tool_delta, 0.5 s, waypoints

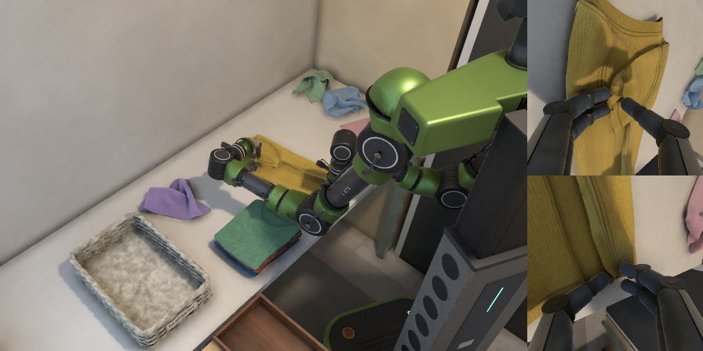R 284 1202 1139, 33 81 48, 46 -58 67, 12, tips 0 -16 145, 12 14 147, -12 14 146. L -16 1196 1244, 34 79 51, 44 -62 66, 13, tips 0 16 145, 12 -14 146, -12 -15 146. Base. Camera 2050, 1 72 70, 100 -1 0

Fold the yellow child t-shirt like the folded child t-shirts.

R500503475503499501517t500491500i500509500m500509500 L499503473503500500517t500509501i500490501m500492500 B500500500
